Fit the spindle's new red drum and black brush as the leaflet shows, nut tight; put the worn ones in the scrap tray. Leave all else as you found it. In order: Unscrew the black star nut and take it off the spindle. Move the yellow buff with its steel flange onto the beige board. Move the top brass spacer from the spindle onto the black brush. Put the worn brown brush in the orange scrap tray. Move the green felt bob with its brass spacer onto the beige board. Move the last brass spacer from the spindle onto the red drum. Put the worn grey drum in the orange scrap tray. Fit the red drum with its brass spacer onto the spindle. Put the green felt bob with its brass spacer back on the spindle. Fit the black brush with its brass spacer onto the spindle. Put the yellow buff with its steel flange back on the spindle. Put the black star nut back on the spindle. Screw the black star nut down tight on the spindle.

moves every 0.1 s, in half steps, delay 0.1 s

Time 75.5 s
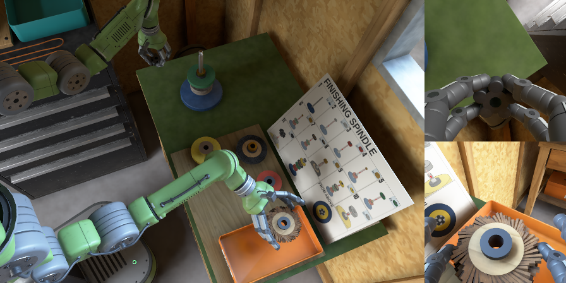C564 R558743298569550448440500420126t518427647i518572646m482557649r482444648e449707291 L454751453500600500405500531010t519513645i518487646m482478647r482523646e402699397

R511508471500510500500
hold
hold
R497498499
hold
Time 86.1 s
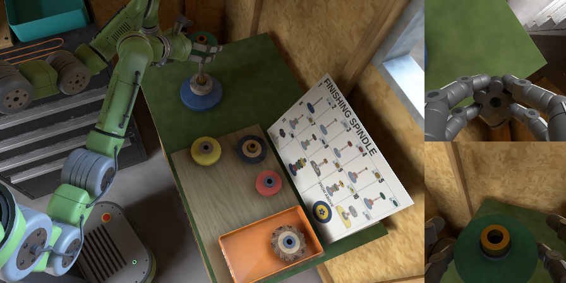C564 R497696423563550560569500428112t518436647i518564647m482552648r482448648e433690316 L454751453500600500405500531010t519513646i518487646m482478647r482523646e402699397

hold
hold
hold
R502508478500504500500
R508520457500508500500
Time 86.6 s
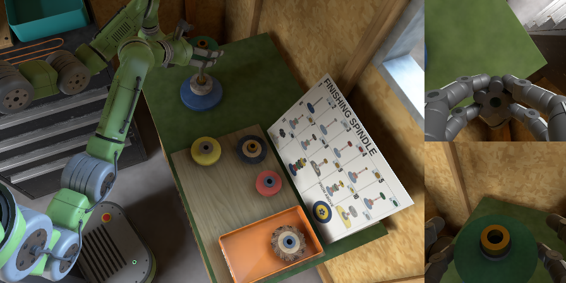C564 R498697421563550559568500427112t518436647i518564647m482552648r482448648e433691314 L454751453500600500405500531010t519513646i518487646m482478647r482523646e402699397

R514538426500512500500
R520548404502516499500
R523560389500520500500
R525562385500522500500
R525566385500522500500e480530427
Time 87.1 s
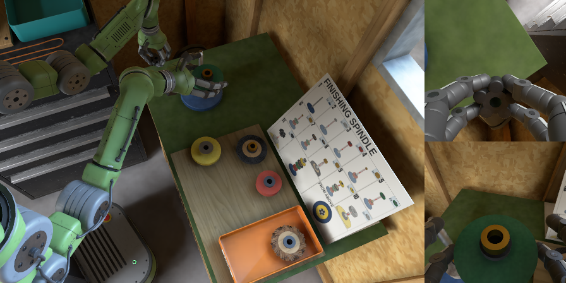C564 R502710397571550550558500418112t518436647i518564647m482552648r482448648e428700297 L454751453500600500405500531010t519513646i518487646m482478647r482523646e402699397

R525566385500522500500e477526426
R525564385500524500500e474526430
R526566382500524500500e474526432
R524566383499522498500e471520436
R524564383499522498500 Lt499489495m501530486r501473489
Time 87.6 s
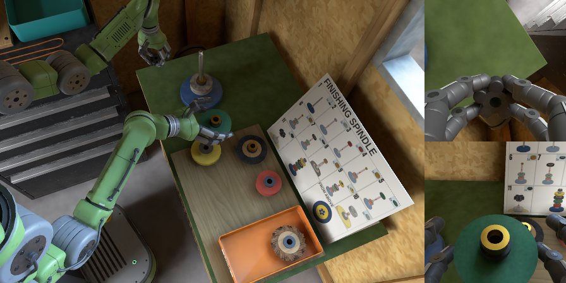C564 R509727368579550536541500409112t518436647i518564647m482552648r482448648e421706278 L454751453500600500405500531010t519513646i518487646m482478647r482523646e402700397

R524564383500522500500
R525566385500524500500
R525564388499524498500
R521562399499522498500
R514566426500514500500
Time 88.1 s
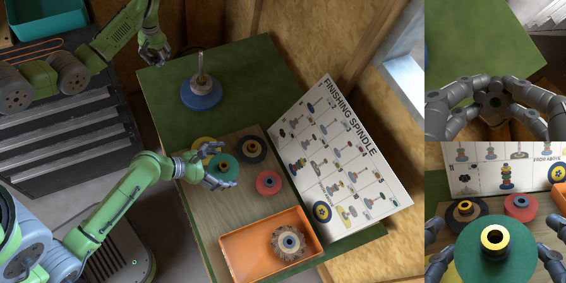C564 R515744339584550520523501403112t518436647i518564647m482552648r482448648e413710267 L454751453500600500405500531010t518513646i518487646m482478647r482523646e402699397

R508566457500508500500
R503560480
R501546493
R499534498
R497522499
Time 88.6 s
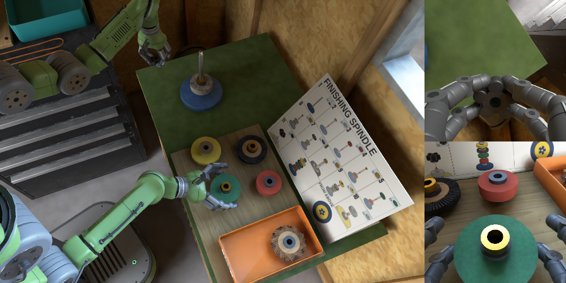C564 R517757333585550518520501402112t518436647i518564647m482552648r482448648e412713266 L454751453500600500405500531010t518513646i518487646m482478647r482523646e402699397

hold
R497502499
R499500498
hold
Rm500509500r500491500
Rm500511499r500489499
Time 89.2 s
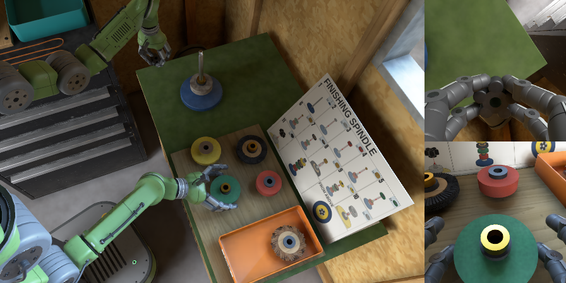C564 R516759333585550517520500402112t518436647i518564647m482553649r482447649e412714266 L454751453500600500405500531010t518513646i518487646m482478647r482523646e402699397

Rm500513498r500487498
Rm500512498r500488498
Rm500504499r500496499
Rm500500499r500500499
Rm500497500r500503500
hold
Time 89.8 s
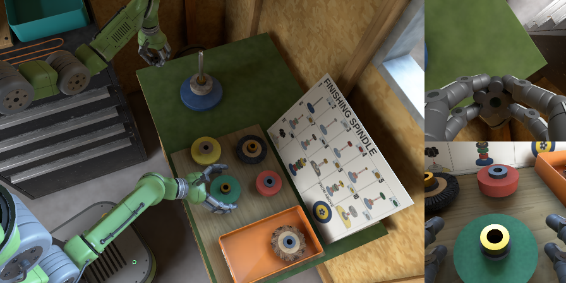C564 R516759333585550517520500402112t518436647i518564647m482564647r482436647e412714266 L454751453500600500405500531010t518513646i518487646m482478647r482523646e402699397

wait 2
R499478498
R498454501
R491434517500498500500
R482432538500494500500
R473442570500486500500
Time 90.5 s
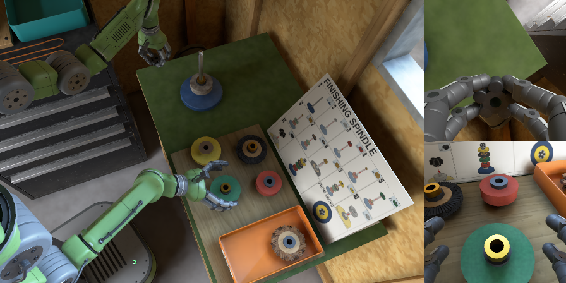C564 R516751334585550518520501402112t518436647i518564647m482564647r482436647e412712266 L454751453500600500405500531010t518513646i518487646m482478647r482523646e402699397

R465458597500480500500
R457466616500476500500
R453470620500476500500
R452468623500474500500
R452468623500474500500
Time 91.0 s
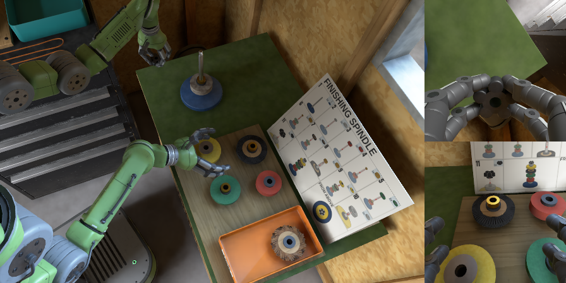C564 R506740363580550533538500407112t518436647i518564647m482564647r482436647e419710275 L454751453500600500405500531010t518513646i518487646m482478647r482523646e402699397

R452466623501474502500
R452468623501474502500
R452468623501474502500
R454470622500474500500
R456468618500476500500
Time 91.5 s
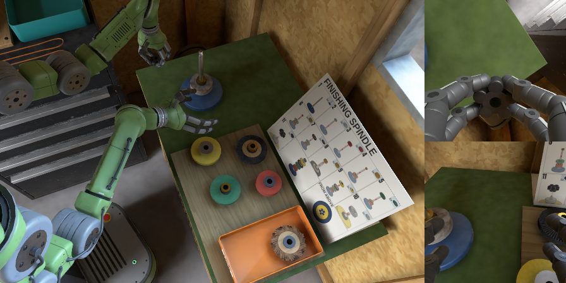C564 R494732395571550549557500418112t518436647i518564647m482564647r482436647e425707294 L454751453500600500405500531010t518513646i518487646m482478647r482523646e402700397

R457472608501478502500
R466478583503482501500
R477484554503486501500
R490490526
hold
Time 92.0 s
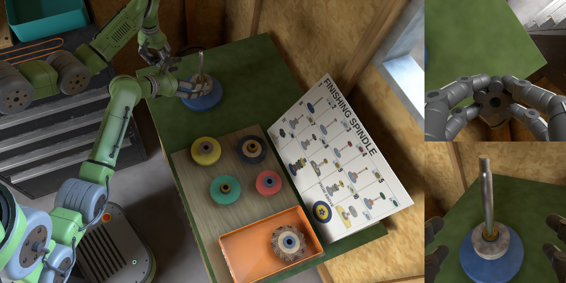C564 R485726418563550559568500427112t518436647i518564647m482564647r482436647e426703306 L454751453500600500405500531010t518513646i518487646m482478647r482523646e402700397

R501500497500498500500
hold
hold
R507512505t500502500i500498500m500498500r500502500
R516524512t500507500i500492500m500493500r500508500
